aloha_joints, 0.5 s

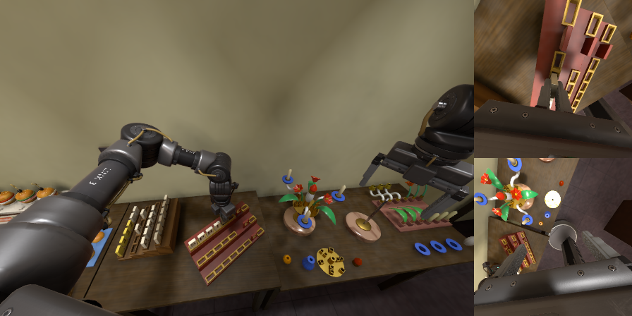R joints 143 37 -128 118 -69 34 -159, 450 -290 467, 0 0 -100, -59 -80 0, 110. L joints 88 20 -114 99 -66 -6 131, 490 160 137, 0 0 -100, -60 -80 0, 10. Torso joints 914. Camera 134 20 772, 76 17 -62, 22 -97 0
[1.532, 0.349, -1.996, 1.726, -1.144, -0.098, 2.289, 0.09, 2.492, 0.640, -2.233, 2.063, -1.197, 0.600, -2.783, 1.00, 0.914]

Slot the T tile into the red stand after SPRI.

[1.491, 0.346, -2.000, 1.693, -1.125, -0.126, 2.260, 0.00, 2.485, 0.641, -2.234, 2.067, -1.192, 0.591, -2.777, 1.00, 0.918]
